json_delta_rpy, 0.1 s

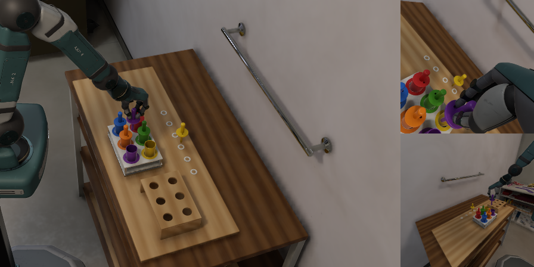R 403 216 1039, -4 -1 -100, 87 49 -5, 6, tips 16 35 125, 24 56 126, 7 57 126. Base. Camera 388 -1052 2302, 13 68 -72, 99 -8 10

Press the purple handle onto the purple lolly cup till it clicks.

{"arm": {"position": {"x": -1.5, "y": -6.9, "z": -14.1}, "rotation": {"roll": -0.1, "pitch": -0.1, "yaw": -0.7}, "grip": 0.00}}
